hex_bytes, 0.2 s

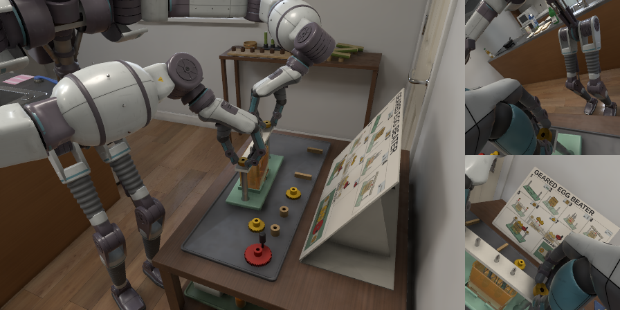R -5 452 686, 4 100 1, 97 -4 -24, 17, tips 21 39 152, 34 77 154, 9 76 153. L 75 453 882, -5 100 -3, 97 6 24, 17, tips 21 -39 153, 34 -77 155, 9 -75 154. Base. Camera 605, -4 54 84, 100 6 0

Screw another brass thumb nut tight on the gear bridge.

8008008007FA7B8C7DFC08008008008008008008008008008007FC8067F984BC85FB2800800800800800800800800800800800800
